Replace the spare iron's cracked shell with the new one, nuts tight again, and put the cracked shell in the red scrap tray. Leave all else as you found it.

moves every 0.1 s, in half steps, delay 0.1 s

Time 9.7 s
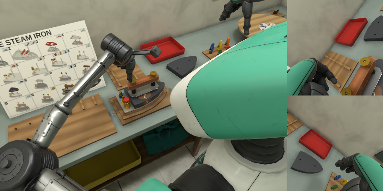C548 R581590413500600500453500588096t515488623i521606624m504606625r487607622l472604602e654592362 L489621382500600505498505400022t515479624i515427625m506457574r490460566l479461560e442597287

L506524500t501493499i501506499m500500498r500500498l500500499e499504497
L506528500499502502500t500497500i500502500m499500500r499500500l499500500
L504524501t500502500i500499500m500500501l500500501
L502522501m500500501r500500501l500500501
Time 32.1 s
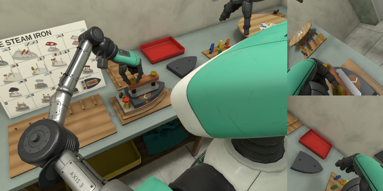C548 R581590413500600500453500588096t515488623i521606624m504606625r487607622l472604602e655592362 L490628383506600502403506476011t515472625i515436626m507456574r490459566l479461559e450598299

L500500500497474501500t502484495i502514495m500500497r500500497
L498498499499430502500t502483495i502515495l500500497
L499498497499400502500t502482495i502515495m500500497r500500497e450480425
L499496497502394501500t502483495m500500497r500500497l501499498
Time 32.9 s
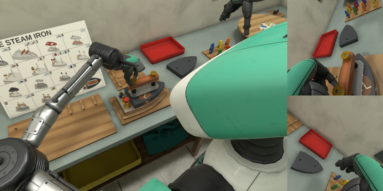C548 R581590413500600500453500588096t515488623i521606624m504606625r487607622l472604602e654592362 L490629382501600505479505402009t514470624i515437625m507456567r490459560l479459554e440588284

L503496499500390500500
L502496501499386502500m500500497r500499497l500500498
L502496501501382503500
L500496500499382502500e568476585
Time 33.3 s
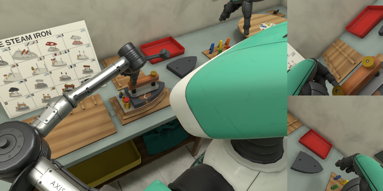C548 R581590413500600500453500588096t515488623i521606624m504606625r487607622l472604602e654592362 L490629382499600504546504411009t514470624i515436625m507456564r490459557l479459552e448583294

L500496500499380502500i503516495m500499499r499499499l500499499e582476588
L502498501497380503500e595458579
L500496500497380503500t502485495e602464573
L500496500497410503500t501493498i500507498
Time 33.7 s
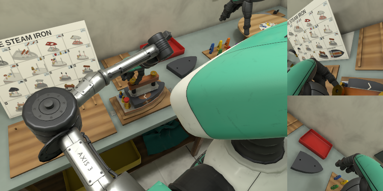C548 R581590413500600500453500588096t515488623i521606624m504606625r487607622l472604602e655592362 L490629382496600501597504475009t514470624i516437625m507455563r490458556l478458551e465576310

L500496500497456501500t501500500i499500500m500501500r501501500l500501500
Lt501501500i500499500
L501496498500498500500t501501500i500498500
L501498498t501501500i500498500
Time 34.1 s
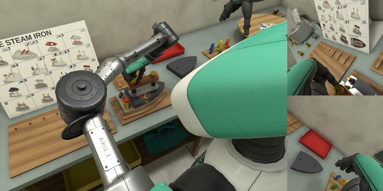C548 R581590413500600500453500588096t515488623i521606624m504606625r487607622l472604602e655592362 L490628382495600499600505505012t514473624i515435625m507456563r491459556l478459551e470577313

Lt501502500i500496500
Lt500503500
Lt500503500m500500502r500500501l501500501
Li500499500m500501506r500501504l500500503
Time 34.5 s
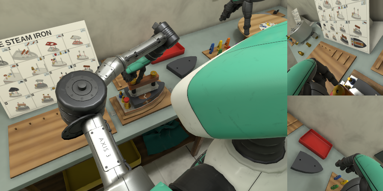C548 R581590413500600500453500588096t515488623i521606624m504606625r487607622l472604602e655592362 L490628382495600500600505505016t515475624i515431625m507456563r491459556l478459551e470577313

Li499499500m499500507r499501507l501501506
Lm499500506
Li500499500m500500505l500501503
Lr500500502l500500502
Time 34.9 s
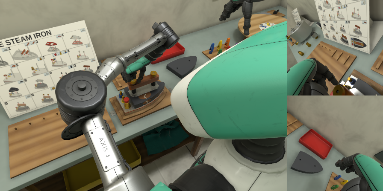C548 R581590413500600500453500588096t515488623i521606624m504606625r487607622l472604602e655592362 L490628382495600499600505505018t514476624i515430625m506457570r490460563l479460557e470577314

Lm500500502r500500502l500500502
Lm500499502r500500502
L502498501500530500500r500500502e486470480
L502500501500574500500l500500501e458456456
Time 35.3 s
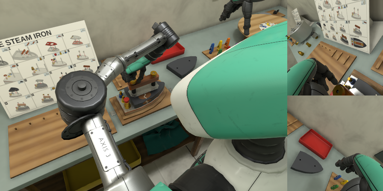C548 R581590413500600500453500588096t515488623i521606624m504606625r487607622l472604602e655592362 L490628383495600500599505491018t514476624i515430625m507456574r490460566l479461559e469575312

L499498497500606500500
L498498495500616500500
L497498497502618501500
L498500499503620499500
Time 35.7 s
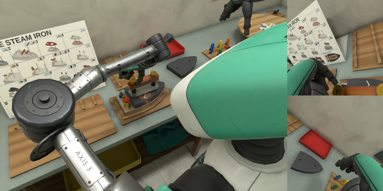C548 R581590413500600500453500588096t515488623i521606624m504606625r487607622l472604602e654592362 L490628382496600503569505428018t514476624i515430625m507456574r490460566l478461559e453572298

L500500500501616498500
L498498499500612500500e448536431
L497498501502606501500
L497498501503600499500
